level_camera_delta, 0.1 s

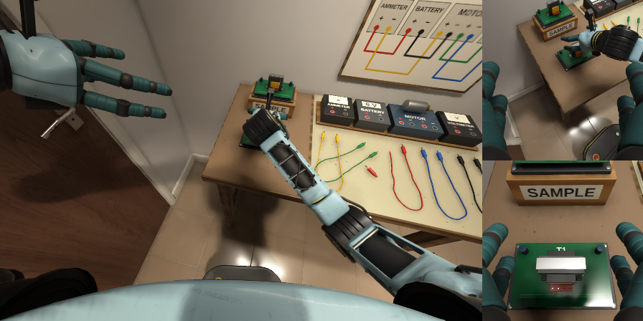R 90 445 476, 19 60 78, 97 0 -24, 99, tips 19 -58 131, 19 57 131, -19 58 131, -19 -58 131. L -168 175 270, 54 57 62, 73 4 -68, 112, tips 19 66 131, 19 -66 131, -19 -66 131, -19 66 131. Base. Camera 556, 0 83 56, 100 0 0

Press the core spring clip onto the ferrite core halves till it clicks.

R509451466500500500501t500500500i500501500m500500500r500500500 L500500500500500500500 B500500500
